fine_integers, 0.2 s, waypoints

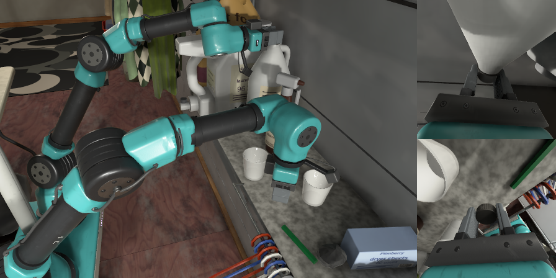R 689 -254 66, 0 0 -100, -49 -87 0, 37. L 788 127 326, 99 17 -1, -17 99 0, 32. Camera 400 -736 609, 17 79 -59, 98 -21 1
68915,-25363,6583,-30362,7980,81,3650,78803,12660,32571,-1295,15746,1314,3232

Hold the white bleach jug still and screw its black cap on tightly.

68905,-25373,6596,-30369,7983,103,3310,78809,12671,32661,-1293,15712,1326,2845
